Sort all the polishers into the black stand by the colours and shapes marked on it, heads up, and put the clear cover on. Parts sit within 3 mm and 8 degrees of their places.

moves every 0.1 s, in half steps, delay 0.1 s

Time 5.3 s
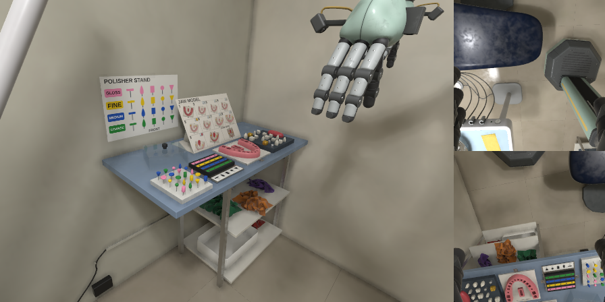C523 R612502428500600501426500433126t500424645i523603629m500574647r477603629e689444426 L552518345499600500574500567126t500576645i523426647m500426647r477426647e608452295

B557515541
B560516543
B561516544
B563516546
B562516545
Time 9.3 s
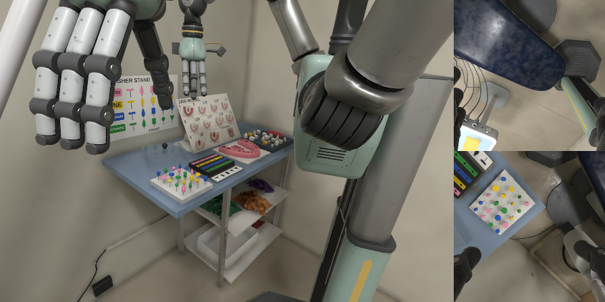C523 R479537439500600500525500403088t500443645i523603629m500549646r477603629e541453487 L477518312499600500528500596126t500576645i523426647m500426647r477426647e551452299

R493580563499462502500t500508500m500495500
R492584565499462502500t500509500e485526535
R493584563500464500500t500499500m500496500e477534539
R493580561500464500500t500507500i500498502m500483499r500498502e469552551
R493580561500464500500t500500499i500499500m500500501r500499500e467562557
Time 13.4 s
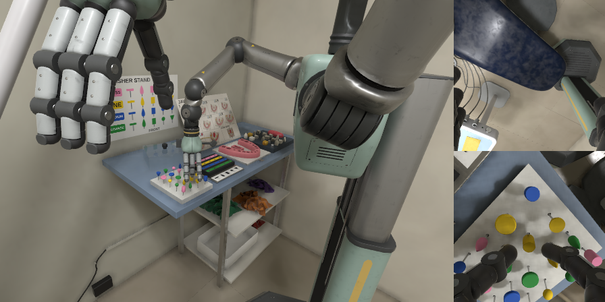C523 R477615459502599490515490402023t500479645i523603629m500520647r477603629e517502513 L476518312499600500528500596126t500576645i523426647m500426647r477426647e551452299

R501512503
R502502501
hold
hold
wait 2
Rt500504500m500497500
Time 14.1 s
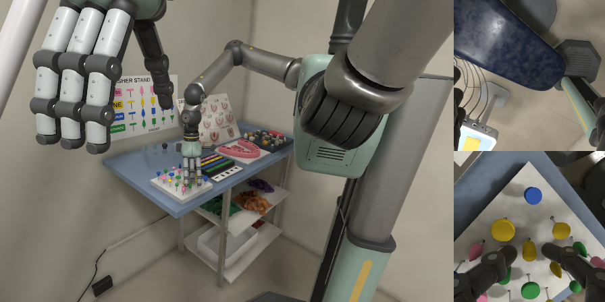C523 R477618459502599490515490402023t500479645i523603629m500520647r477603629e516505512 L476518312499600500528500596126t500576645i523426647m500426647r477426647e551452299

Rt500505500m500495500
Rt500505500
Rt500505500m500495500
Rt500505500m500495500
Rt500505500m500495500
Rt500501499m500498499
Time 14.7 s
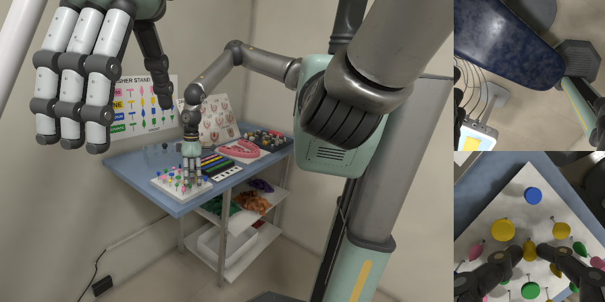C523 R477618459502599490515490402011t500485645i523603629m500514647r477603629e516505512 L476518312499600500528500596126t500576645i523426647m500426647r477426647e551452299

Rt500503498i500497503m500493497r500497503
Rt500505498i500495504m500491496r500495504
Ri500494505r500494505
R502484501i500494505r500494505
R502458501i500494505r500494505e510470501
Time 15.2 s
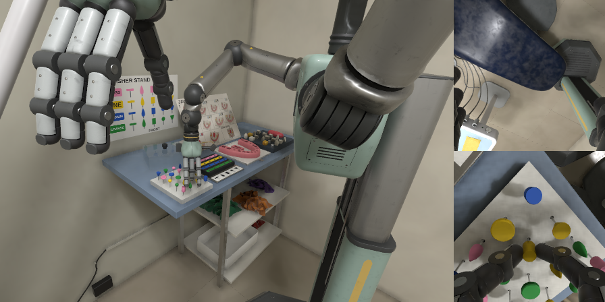C523 R477618459502599490515490402009t500486645i523598633m500513646r477598633e516505512 L476518312499600500528500596126t500576645i523426647m500426647r477426647e551452299

R504434508t500505498i500493505r500493505e521454507
R507422517500502500500i500493505r500493505
R515432538500506500500i500493504r500493504
R524456569500512500500i500494504r500494504
R531482588498514499500
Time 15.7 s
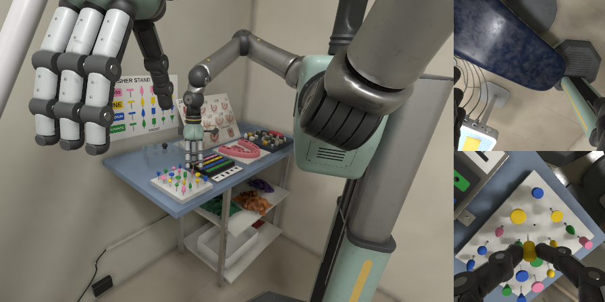C523 R479601464501599490512490401009t500486645i523588640m500513646r477588640e523495517 L476518312499600500528500596126t500576645i523426647m500426647r477426647e551452299

R534494597498516499500i500495503r500495503e565522565
R534498599500516500500i500498501r500498501e570536569
R534500599502514501500e571538560
R535500599502514501500i500499500r500499500e574528551
R535500599501516498500e569516539
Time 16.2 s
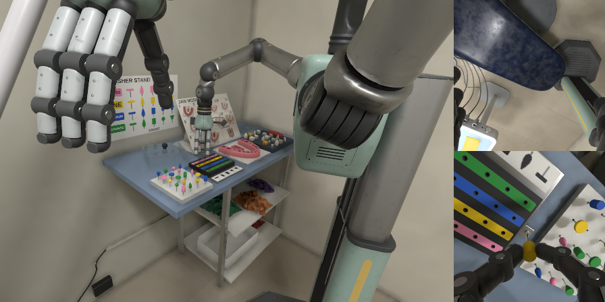C523 R487600490499599489498489401009t500486645i523584642m500513646r477584642e542500535 L476518313499600500528500596126t500576645i523426647m500426647r477426647e551452299

R530510589501514498500
R524532569500512500500e539534523
R518546543502508501500e522542517
R508544519
R503530503
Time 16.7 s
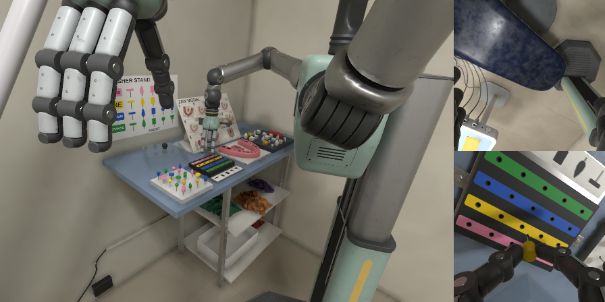C523 R493608509499599489487489401009t500486645i523583643m500513646r477583643e556508543 L477518313499600500528500596126t500576645i523426647m500426647r477426647e551452299

R501514498
hold
hold
hold
R503498499
hold
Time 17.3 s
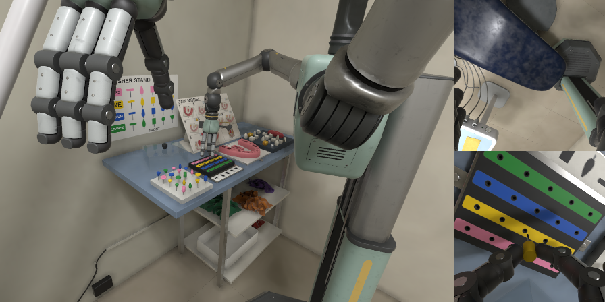C523 R493611509498599490488489401009t500486645i523583643m500513646r477583643e556510543 L477518313499600500528500596126t500576645i523426647m500426647r477426647e551452299

R506502502
R510506503
R508510502
R501510503
R500510500
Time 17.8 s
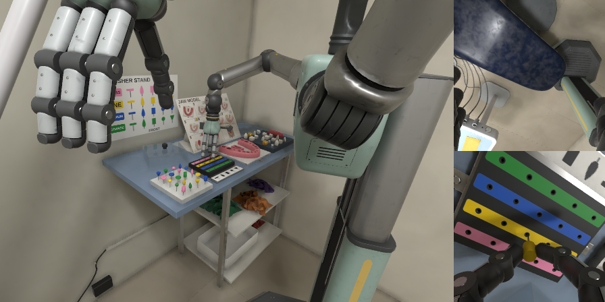C523 R494612510498599490488489401009t500486645i523583643m500513646r477583643e556511544 L477518312499600500528500596126t500576645i523426647m500426647r477426647e551452299

R501508498
hold
hold
hold
hold
hold
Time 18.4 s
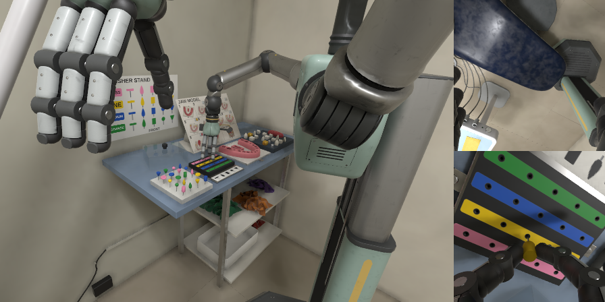C523 R493614510498599490488489401009t500486645i523583643m500513646r477583643e556511543 L477518312499600500528500596126t500576645i523426647m500426647r477426647e551452299

R501498498
hold
hold
hold
R503506499
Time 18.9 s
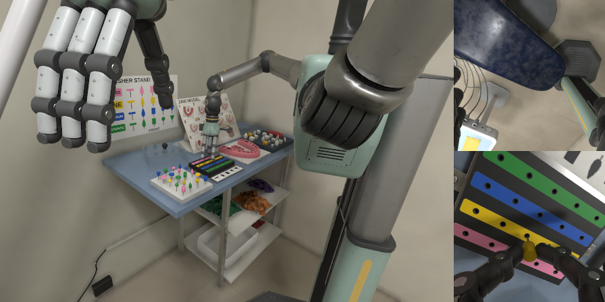C523 R493614509498599490488490401009t500486645i523583643m500513646r477583643e556511543 L476518313499600500528500596126t500576645i523426647m500426647r477426647e551452299

R503512497e497512501
R503514497e496520501
R501510498e497518501
hold
hold
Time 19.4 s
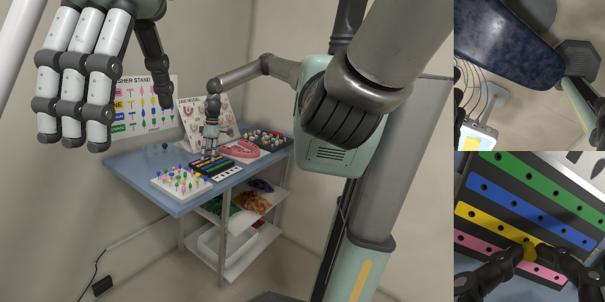C523 R493617509499599490488490401009t500486645i523583643m500513646r477583643e555514544 L476518313499600500528500596126t500576645i523426647m500426647r477426647e551452299

R503498499
hold
Rt500504499m500494498
Rt500501499m500498499
Rt500499500m500501500
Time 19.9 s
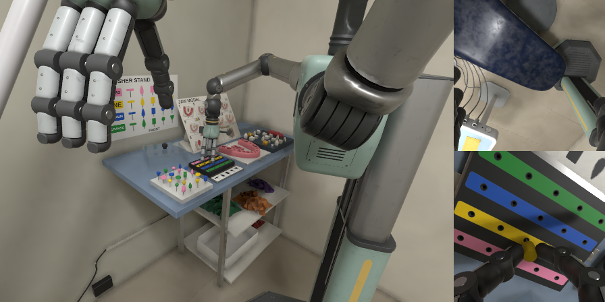C523 R493617509498599490488490401009t500486645i523583643m500513647r477583643e555515544 L477518313499600500528500596126t500576645i523426647m500426647r477426647e551452299

hold
Rt500499500
Rt500499500m500501500
Rt500496500m500503500
Rt500494500i500507496m500505500r500507496
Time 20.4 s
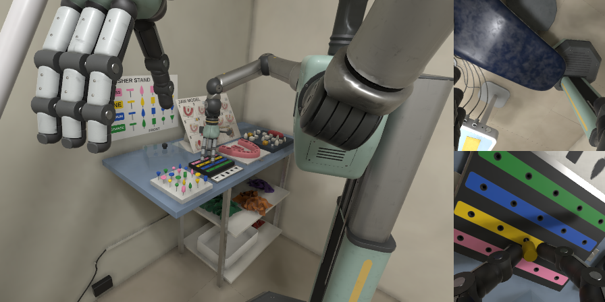C523 R493617509498599490488490401013t500484645i523583643m500515647r477583643e555515544 L477518312499600500528500596126t500576645i523426647m500426647r477426647e551452299

Rt500495500i500512493r500512493
Ri500513492r500513492
R501494498i500512492r500512492
R499470496i500509493r500509493
R497446484i500506495r500506495
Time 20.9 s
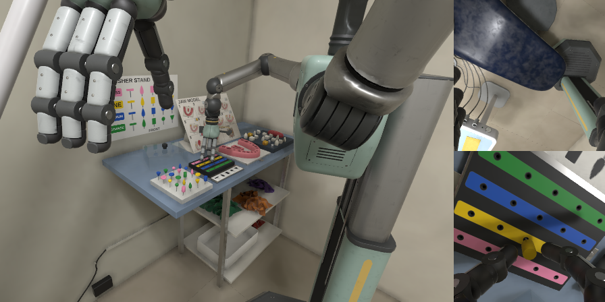C523 R493616509499599490488489401022t500479645i523598634m500519647r477598634e555515544 L476518313499600500528500596126t500576645i523426647m500426647r477426647e551452299

R484456451500498500500
R469480419500496500500i500502498r500502498
R462500402500494500500e418492461
R459506397500494500500e412494453
R463508400500494500500e418500453
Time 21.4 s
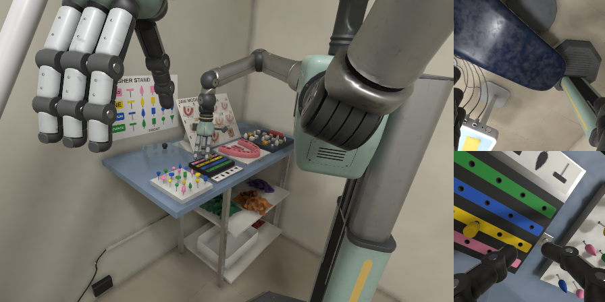C523 R485609489499599490491490401023t500479645i523602629m500520647r477602629e541510536 L476518312499600500528500596126t500576645i523426647m500426647r477426647e551452299

R465506401e419504445
R466506403498496499500e424504442
R464506402498494499500e426506436
R465506405499494502500e433506434
R466506409499496502500
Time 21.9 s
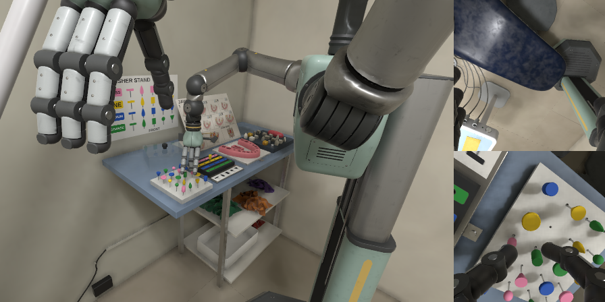C523 R476611465500599489495490401023t500479645i523603629m500520647r477603629e524511523 L477518312499600500528500596126t500576645i523426647m500426647r477426647e551452299

R474504429499496502500
R484502453
R492500479
hold
R504498501
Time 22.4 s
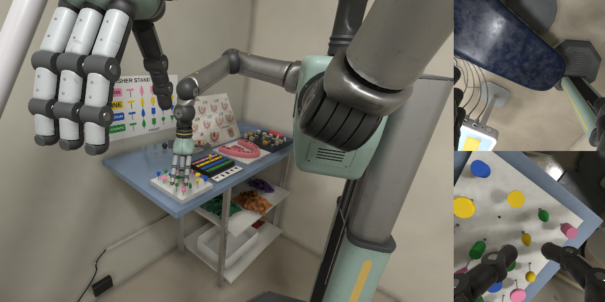C523 R471612450499599490498490401023t500479645i523603629m500520647r477603629e513513511 L476518312499600500528500596126t500576645i523426647m500426647r477426647e551452299

hold
hold
hold
R501498503
hold
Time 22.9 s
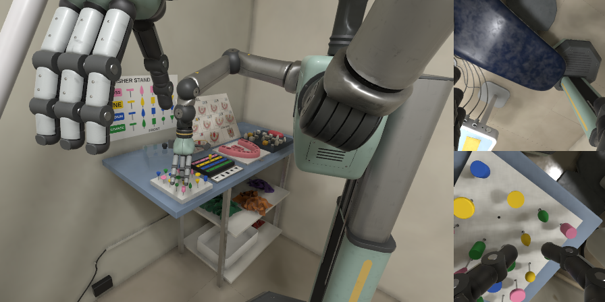C523 R471612450499599489498489401023t500479645i523603629m500520647r477603629e513513511 L476518312499600500528500596126t500576645i523426647m500426647r477426647e551452299

R503500503
hold
hold
hold
R501514503m500499500
R501530503
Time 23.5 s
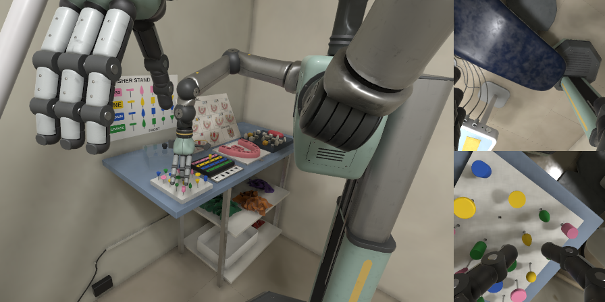C523 R471612451499599489498489401023t500479645i523603629m500520647r477603629e513513511 L476518312499600500528500596126t500576645i523426647m500426647r477426647e551452299

R503532503
R504524501
R504512501
R502504501
R502498501500500500500
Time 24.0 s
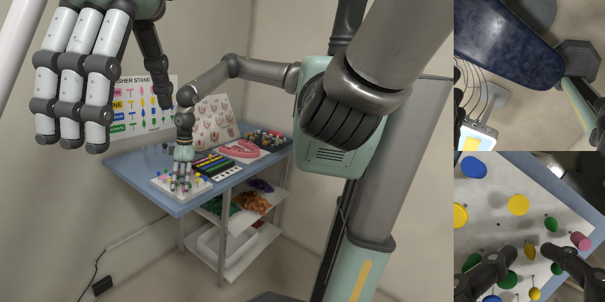C523 R471619451499599489498489401022t500479645i523603629m500519647r477603629e513517511 L476518312499600500528500596126t500576645i523426647m500426647r477426647e551452299

hold
Rt500501500m500498500
Rt500504500m500495500
Rm500494500
Rt500504500m500494500
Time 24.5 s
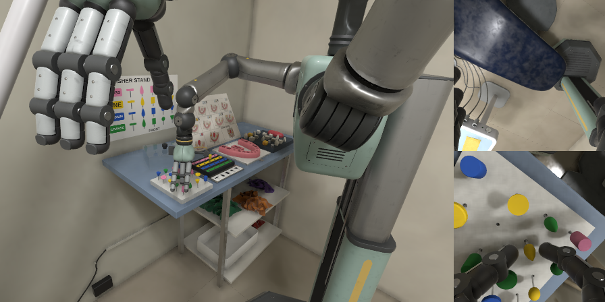C523 R471619451500599489498489401018t500481645i523603629m500516647r477603629e512517511 L476518312499600500528500596126t500576645i523426647m500426647r477426647e551452299

Rt500504500m500494500
Rt500504500m500494500
Rt500504500m500494499
Rt500501499m500496498
Rt500504498i500496504m500492496r500496504
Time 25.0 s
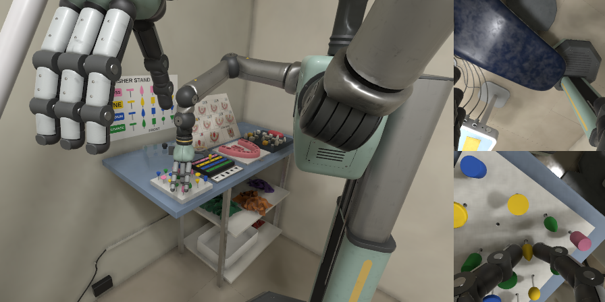C523 R471619451500599489498489401008t500484645i523603629m500510647r477603629e512517511 L476518312499600500528500596126t500576645i523426647m500426647r477426647e551452299

Rt500505498i500494505m500492496r500494505
R502496501t500506498i500494505m500492497r500494505
R502472501i500494505r500494505
R503444503i500494505r500494505
R506426513i500493505r500493505e515452511
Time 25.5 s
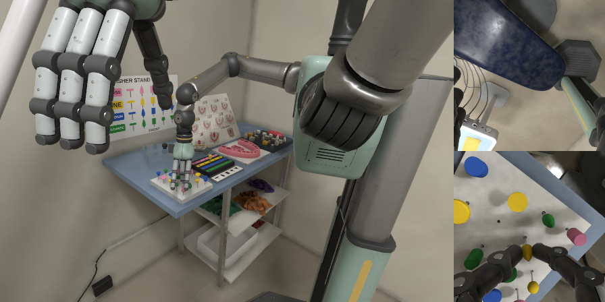C523 R470615451499599489498489401007t500485645i523596635m500510647r477596635e513516511 L476518312499600500528500596126t500576645i523426647m500426647r477426647e551452299

R509422524i500496503r500496503
R519444552
R530470579i500498501r500498501
R534488597i500499500r500499500
R537496602
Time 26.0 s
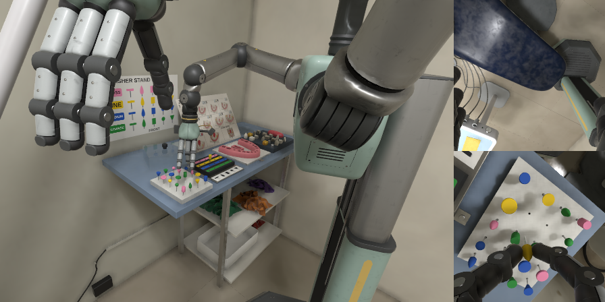C523 R475601464499599489498489401007t500485645i523590639m500510647r477590639e522507520 L476518312499600500528500596126t500576645i523426647m500426647r477426647e551452299

R537498600500502500500i500497502r500497502e567496555
R536498598i500495503r500495503
R537500596
R535504595
R531520581
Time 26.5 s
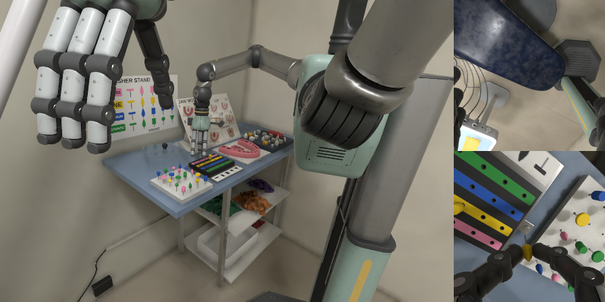C523 R484601490499599489497489401007t500485645i523585642m500510647r477585642e541507536 L477518312499600500528500596126t500576645i523426647m500426647r477426647e551452299

R524540562i500498501r500498501
R514548534e510516507
R505540510
R501520498
R503506497
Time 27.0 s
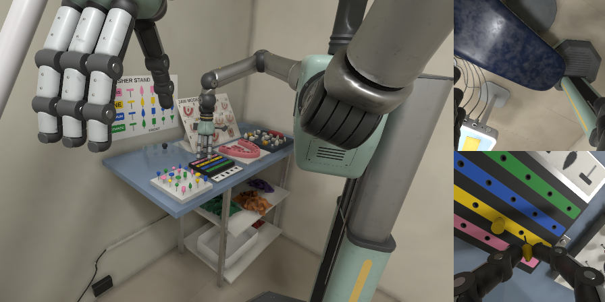C523 R488611502499599489497489401007t500485645i523584643m500510647r477584643e548511540 L476518313499600500528500596126t500576645i523426647m500426647r477426647e551452299

hold
R502498501500502500500
hold
R502500501
R503506503
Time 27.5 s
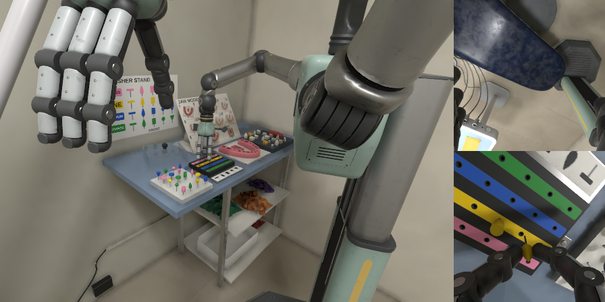C523 R488611501499599489496489401007t500485645i523584643m500510647r477584643e548512540 L477518313499600500528500596126t500576645i523426647m500426647r477426647e551452299

R502510507
R500512506
R499512502
R500510500
R500508500
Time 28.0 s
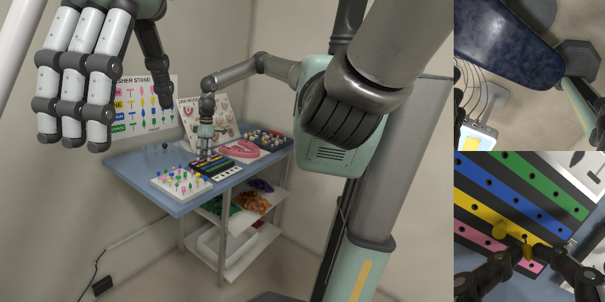C523 R487614502499599489496489401007t500485645i523584643m500510647r477584643e548513540 L477518313499600500528500596126t500576645i523426647m500426647r477426647e551452299

hold
hold
hold
hold
R502504501
R504512501
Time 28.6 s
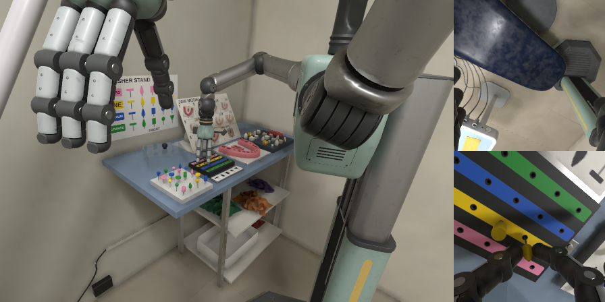C523 R487615503499599489496489401007t500485645i523584643m500510647r477584643e547514540 L477518312499600500528500596126t500576645i523426647m500426647r477426647e551452299

R504514501
R501510503
hold
hold
hold
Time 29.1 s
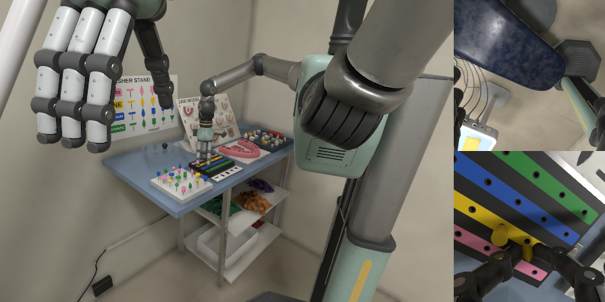C523 R487618503499599489496489401007t500485645i523583643m500510647r477583643e547515540 L477518312499600500528500596126t500576645i523426647m500426647r477426647e551452299

R502500501
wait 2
Rt500503499m500496498
Rt500499500m500499500
Rm500501500
Rt500499500
Rt500499500m500501500
Rt500498500m500501500
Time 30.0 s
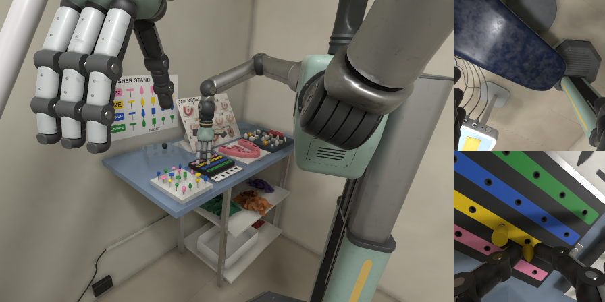C523 R487618503499599489496489401010t500484645i523583643m500512647r477583643e547515540 L476518312499600500528500596126t500576645i523426647m500426647r477426647e551452299

Rt500495500i500501499m500505500r500501499
Ri500510494m500507499r500510494
Rt500497500i500513491r500513491
Rt500499500i500514490m500503500r500514490
R503484497i500510492r500510492
R502456494i500507495r500507495
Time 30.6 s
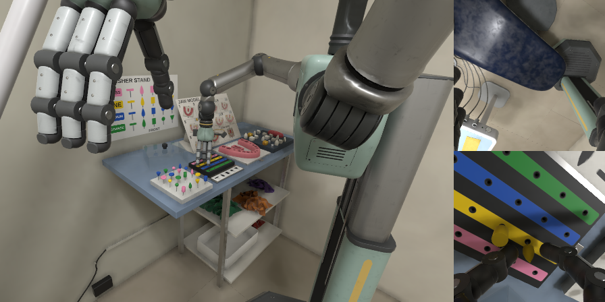C523 R487618503499599489496489401021t500479645i523595635m500518646r477595635e547515540 L476518312499600500528500596126t500576645i523426647m500426647r477426647e551452299

R496448472i500504497r500504497
R489466436i500502498r500502498
R483488409500498500500e441486467
R482498400i500503497r500503497
R482502398i500502498r500502498
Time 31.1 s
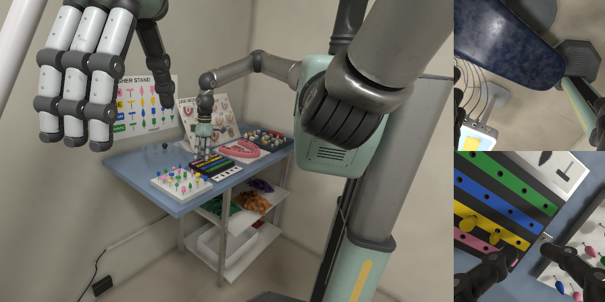C523 R485610491499599489496489401021t500479645i523599632m500518647r477599632e542511537 L477518313499600500528500596126t500576645i523426647m500426647r477426647e551452299

R483504400
R485504401
R487504401500498500500
R485502403i500503498r500503498e437502440
R484504405e440504437
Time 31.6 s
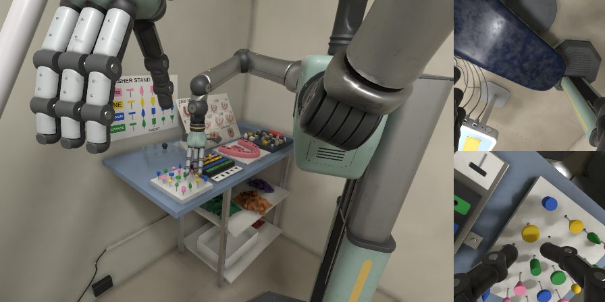C523 R481611464500599490497490401021t500479645i523598633m500518647r477598633e524512524 L476518312499600500528500596126t500576645i523426647m500426647r477426647e551452299

R487502422i500504496r500504496e453504443
R494502441i500503497r500503497
R496500465
hold
hold
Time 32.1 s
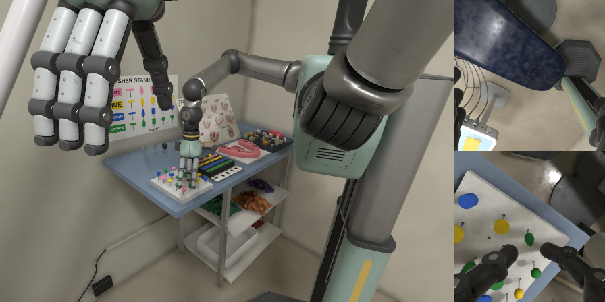C523 R477612445500600490497490401021t500479645i523602630m500518647r477602630e513513510 L476518312499600500528500596126t500576645i523426647m500426647r477426647e551452299

hold
hold
R502516501m500501500
R502532501
R504534501
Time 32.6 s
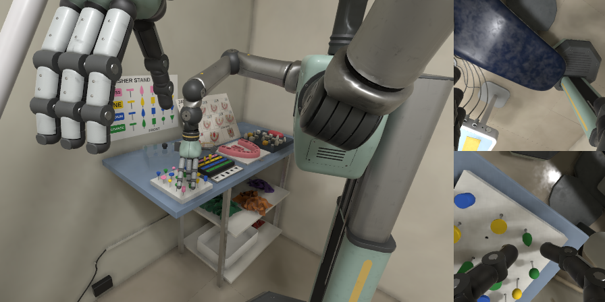C523 R477613445500599490497490401021t500479645i523602629m500519647r477602629e512514510 L476518312499600500528500596126t500576645i523426647m500426647r477426647e551452299

R501526503
R503512503
R504502501
hold
hold
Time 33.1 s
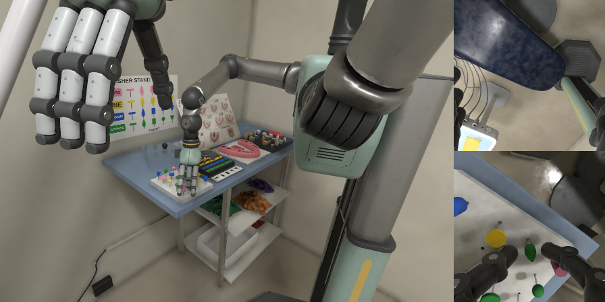C523 R477619445500599490497490401022t500479645i523602629m500519647r477602629e512518510 L476518312499600500528500596126t500576645i523426647m500426647r477426647e551452299

Rt500501500m500498500
Rt500505500m500494500
hold
Rt500505500m500494500
Rt500505500m500494500
Rt500505500m500494500
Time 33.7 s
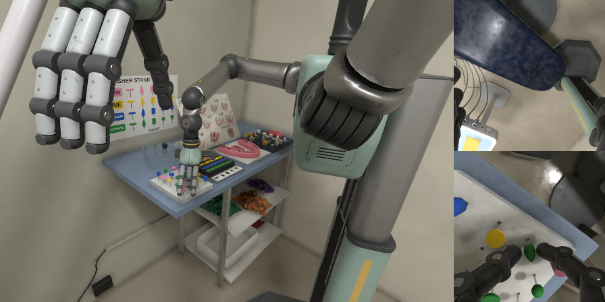C523 R477619445500599490497490401012t500484645i523602629m500514647r477602629e512518510 L476518312499600500528500596126t500576645i523426647m500426647r477426647e551452299

Rt500505500m500497499
Rt500502499i500499501m500494497r500499501
Rt500504497i500495504m500490495r500495504
Ri500494505r500494505
R502494501t500506498i500494505r500494505
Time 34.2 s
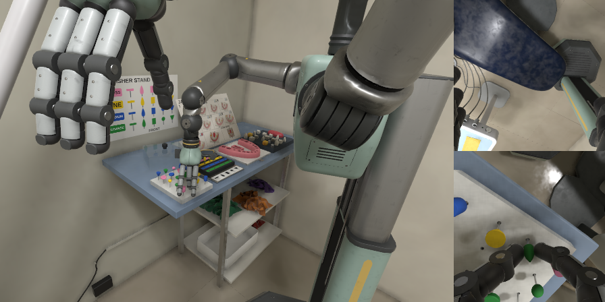C523 R477619445500599490497490401008t500486645i523601630m500511647r477601630e512518510 L476518312499600500528500596126t500576645i523426647m500426647r477426647e551452299

R502472501i500494505m500491497r500494505
R501446503i500493505r500493505
R506426508e515454513
R510424520i500493504r500493504e523448520
R523442545i500493504r500493504
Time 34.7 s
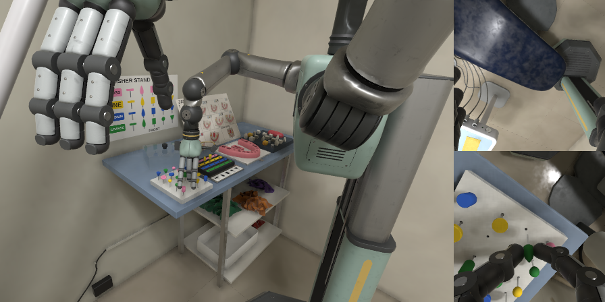C523 R477609446499599490497490401007t500486645i523591638m500511647r477591638e514512511 L476518312499600500528500596126t500576645i523426647m500426647r477426647e551452299

R536466572
R544486587i500495503r500495503
R547496595
R548500593499502497500
R547498590e577500556
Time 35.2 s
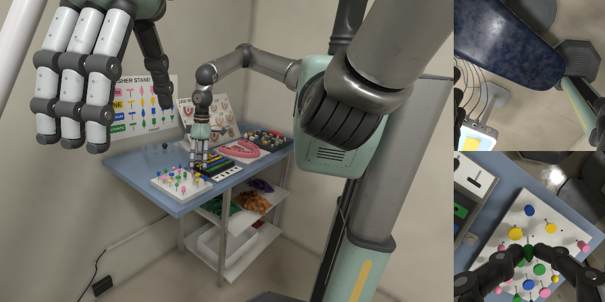C523 R486601464499599489497489401007t500486645i523583642m500511647r477583642e529507527 L476518312499600500528500596126t500576645i523426647m500426647r477426647e551452299

R545498590e582498553
R544502587
R540522573
R530542556
R516546530
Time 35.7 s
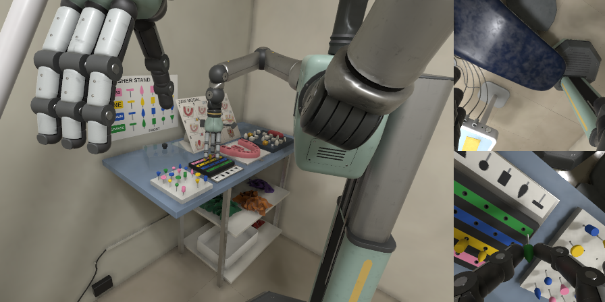C523 R497603487500599489497489401007t500486645i523583643m500511647r477583643e550509541 L477518312499600500528500596126t500576645i523426647m500426647r477426647e551452299

R504538508
R501524498
hold
hold
hold
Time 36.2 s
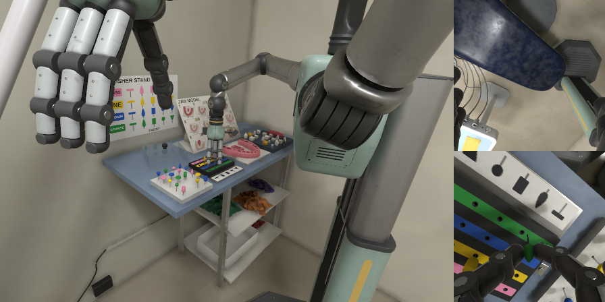C523 R499611491500599489496489401007t500486645i523583643m500511647r477583643e551514542 L476518312499600500528500596126t500576645i523426647m500426647r477426647e551452299

R504504508
R505512512
R501514509
R499512504
R500510500
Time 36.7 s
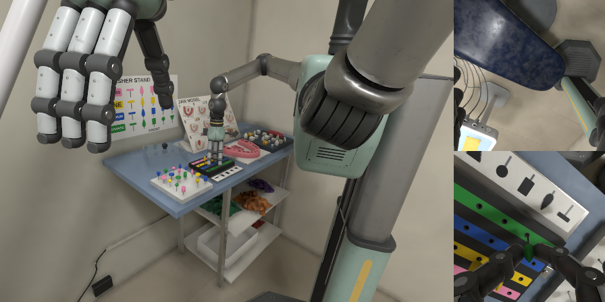C523 R499614493500599489496489401007t500486645i523583643m500511647r477583643e552515542 L476518313499600500528500596126t500576645i523426647m500426647r477426647e551452299

R503508499
hold
hold
hold
R502504501
